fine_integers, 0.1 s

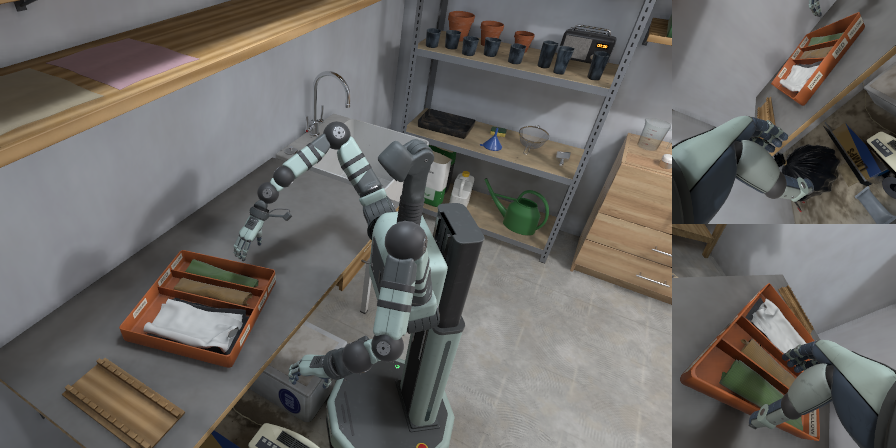R 507 -199 995, 11 -4 -99, 63 77 3, 77, tips 12 -5 104, 18 84 105, 3 84 105, -11 85 102. L 366 327 1018, 9 -5 -99, -88 47 -10, 60, tips 12 -3 104, 18 -75 105, 3 -76 105, -11 -76 102. Base. Camera 441 990 2039, -14 -77 -62, -99 16 3
50693,-19882,99493,10195,28512,-63,7688,1232,-546,10434,1789,8436,10528,350,8369,10525,-1075,8452,10247,36596,32688,101807,-15872,26514,-1374,5955,1234,-336,10406,1777,-7536,10525,287,-7566,10519,-1084,-7607,10164,0,0,0

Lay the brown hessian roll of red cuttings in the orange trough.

46659,-21782,100130,11951,28255,-91,8036,1232,-746,10434,1789,8636,10528,350,8669,10525,-1075,8652,10247,36571,32703,101820,-15870,26505,-1368,5991,1243,-304,10405,1773,-7555,10523,291,-7585,10521,-1080,-7626,10164,-3,0,-3
